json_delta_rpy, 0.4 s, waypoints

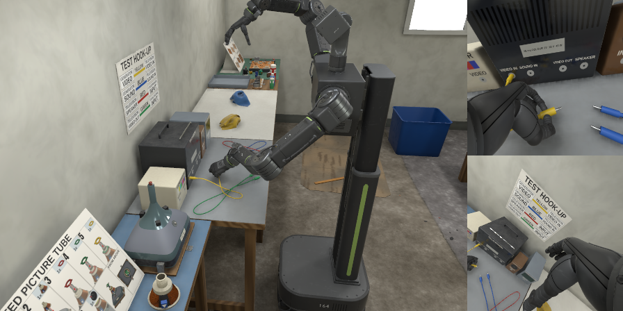R 467 -207 593, 0 0 -100, 100 0 0, 81, tips 13 -10 103, 18 89 104, 3 90 105, -11 90 102, -24 88 86. L 545 -16 21, 14 -48 -87, -94 -33 3, 2, tips 15 -28 90, 16 -48 92, 5 -38 53, -8 -35 48, -18 -35 43. Base. Camera 255 1407 911, 13 -87 -48, -99 -14 -1

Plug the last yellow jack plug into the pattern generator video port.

{"right": {"position": {"x": -0.4, "y": 0.0, "z": 0.0}, "rotation": {"roll": -0.1, "pitch": 0.0, "yaw": 0.0}}, "left": {"position": {"x": 11.6, "y": 59.2, "z": 53.7}, "rotation": {"roll": -8.8, "pitch": 8.4, "yaw": 23.1}, "grip": 0.00, "thumb": {"thumb_x": 0.8, "thumb_y": -5.1, "thumb_z": -2.6}, "index": {"index_x": 1.0, "index_y": 5.9, "index_z": -2.4}, "middle": {"middle_x": 0.0, "middle_y": -0.1, "middle_z": 0.0}, "ring": {"ring_x": 0.0, "ring_y": -0.5, "ring_z": -0.6}, "little": {"little_x": 0.3, "little_y": 0.0, "little_z": 0.0}}, "base": {"forward": -0.1, "left": 0.0, "turn_left": 0.0}}
